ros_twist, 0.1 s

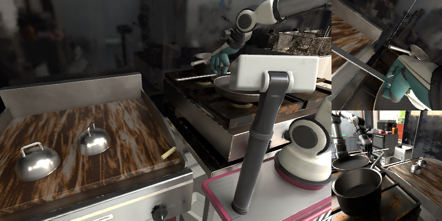R 609 61 272, -8 5 -100, 100 2 -7, 6, tips 17 32 107, 18 60 108, 7 45 63, -10 43 55. Camera -6 533 497, 83 -32 -46, -36 -93 -1

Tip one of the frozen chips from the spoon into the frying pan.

twist: {linear: {x: 0.000, y: 0.000, z: 0.000}, angular: {x: 0.00, y: 0.00, z: 0.00}}
gripper: {position: 0.000}
thumb: {thumb_x: 0.000, thumb_y: 0.000, thumb_z: 0.000}
index: {index_x: 0.000, index_y: 0.000, index_z: 0.000}
middle: {middle_x: 0.000, middle_y: 0.000, middle_z: 0.000}
ring: {ring_x: 0.000, ring_y: 0.000, ring_z: 0.000}
